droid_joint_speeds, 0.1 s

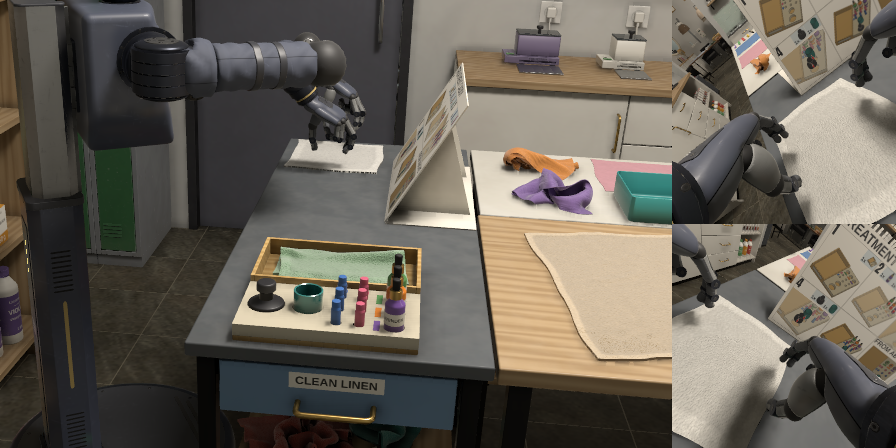R joints 89 0 -104 84 54 -87 120, 558 73 60, 5 9 -99, 88 -47 0, 60, tips 15 9 124, 23 84 125, 7 84 125, -10 40 66, -21 39 59. L joints 51 29 -28 71 62 -77 -22, 661 227 63, -6 -8 -99, -78 62 0, 61, tips 15 -9 124, 24 -85 125, 7 -85 125, -10 -40 66, -21 -39 59. Torso joints 700. Base. Camera -334 -1768 689, 41 83 -38, 90 -43 4

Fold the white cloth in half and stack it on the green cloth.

[-0.09, -0.06, -0.04, -0.13, -0.07, 0.07, -0.01, 0.38, 0.000, 0.000, 0.000, 0.000, 0.000, 0.000, 0.000, 0.000, 0.000, 0.000, 0.000, 0.000, 0.000, 0.000, 0.000, -0.01, -0.05, -0.01, -0.18, -0.01, 0.10, -0.13, 0.37, 0.000, 0.000, 0.000, 0.000, 0.000, 0.000, 0.000, 0.000, 0.000, 0.000, 0.000, 0.000, 0.000, 0.000, 0.000, 0.000, 0.000, 0.000, 0.00]
